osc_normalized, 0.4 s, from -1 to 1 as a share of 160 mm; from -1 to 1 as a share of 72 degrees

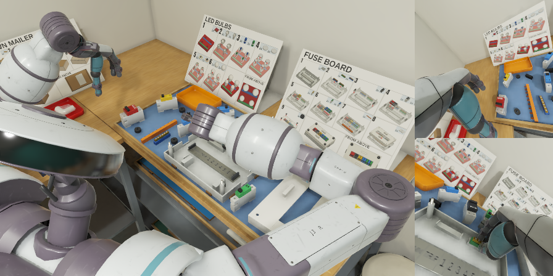R 713 -69 59, 10 -3 -99, 93 -35 10, 3, tips 21 46 153, 34 69 155, 9 70 154. L 683 396 236, 1 0 -100, -98 -19 -1, 101, tips 22 4 153, 34 -116 155, 9 -120 154. Camera -44 -398 824, 66 38 -65, 46 -89 -6

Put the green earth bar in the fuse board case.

[-0.006, -0.005, 0.044, 0.000, 0.000, 0.000, 0.90, -0.006, -0.067, 0.018, 0.007, 0.045, 0.013, 0.005, 0.034, 0.013, 0.041, -0.343, -0.317, 0.002, -0.013, 0.285, -0.16, 0.000, -0.088, 0.002, -0.001, 0.083, -0.001, 0.000, 0.091, 0.000]
